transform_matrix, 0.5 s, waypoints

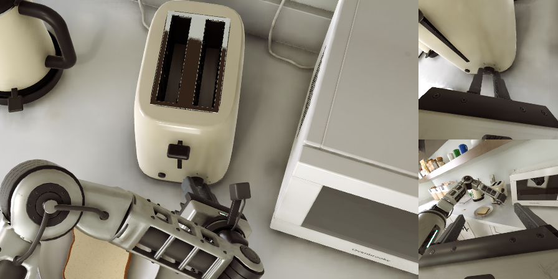R 313 -94 1189, 22 97 -7, 97 -23 -3, 110. L 500 424 954, 14 84 -52, 69 -46 -56, 23. Camera 300 90 1855, 26 40 -88, 89 -46 5
right matrix: 0.046 0.973 0.225 0.313 0.061 -0.227 0.972 -0.094 0.997 -0.032 -0.070 1.189; gripper: 0.110
left matrix: 0.712 0.687 0.145 0.500 0.274 -0.461 0.844 0.424 0.647 -0.561 -0.516 0.954; gripper: 0.023

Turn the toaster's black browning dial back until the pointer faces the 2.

right matrix: 0.047 0.973 0.225 0.313 0.061 -0.227 0.972 -0.094 0.997 -0.032 -0.070 1.189
left matrix: 0.479 0.813 0.331 0.500 0.431 -0.546 0.718 0.424 0.765 -0.202 -0.612 0.954; gripper: 0.014
